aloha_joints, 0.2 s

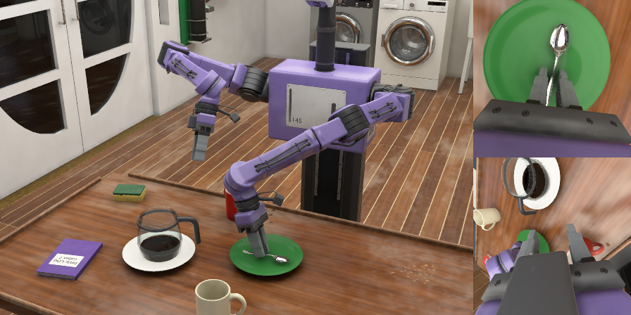R joints 136 60 57 123 65 83 -91, 507 -221 222, 47 2 -88, -70 -60 -38, 50. L joints 98 -11 52 48 77 95 117, 598 19 23, 11 34 -93, 99 0 12, 19. Torso joints 652. Camera 1798 553 897, -81 -41 -41, -44 90 -2
[1.705, -0.184, 0.904, 0.840, 1.350, 1.660, 2.039, 0.20, 2.373, 1.050, 0.995, 2.140, 1.142, 1.440, -1.588, 0.53, 0.652]

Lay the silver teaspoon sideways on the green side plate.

[1.705, -0.185, 0.904, 0.839, 1.350, 1.660, 2.039, 0.20, 2.373, 1.050, 0.996, 2.140, 1.142, 1.440, -1.589, 0.53, 0.651]
